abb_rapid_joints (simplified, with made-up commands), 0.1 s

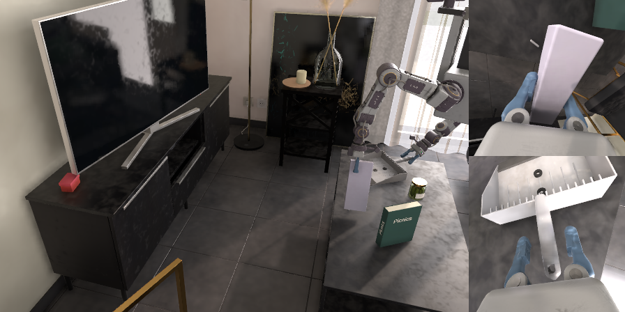R joints 156 145 -40 92 6 2 6, 189 -115 452, 46 59 -66, 79 -61 0, 55. L joints 120 26 -13 107 16 -8 -7, 289 433 631, -11 23 -97, -39 88 26, 29. Torso joints 303. Base. Camera -217 1998 1648, 53 -67 -52, -79 -61 -1
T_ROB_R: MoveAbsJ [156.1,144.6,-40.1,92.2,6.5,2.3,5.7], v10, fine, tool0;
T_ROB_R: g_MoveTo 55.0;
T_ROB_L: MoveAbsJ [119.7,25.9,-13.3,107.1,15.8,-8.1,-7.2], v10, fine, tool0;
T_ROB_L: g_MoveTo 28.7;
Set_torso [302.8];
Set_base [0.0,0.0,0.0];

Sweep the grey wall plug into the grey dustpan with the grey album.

T_ROB_R: MoveAbsJ [157.7,146.1,-40.7,89.4,6.9,1.7,5.0], v150, fine, tool0;
T_ROB_R: g_MoveTo 17.0;
T_ROB_L: MoveAbsJ [112.9,27.5,-12.1,99.3,14.1,-9.4,-8.3], v400, fine, tool0;
T_ROB_L: g_MoveTo 0.0;
